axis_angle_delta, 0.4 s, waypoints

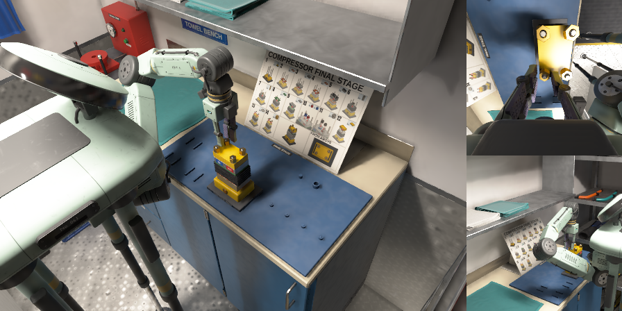R 461 -95 210, 0 0 -100, -100 3 0, 26. Base. Camera -50 -705 912, 47 54 -70, 69 -72 -9

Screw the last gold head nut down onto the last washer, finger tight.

position: 0.0 0.0 0.0; rotation: 0.00 0.09 -1.00 0.3; gripper: 0.9
base: 0.0 0.0 0.0
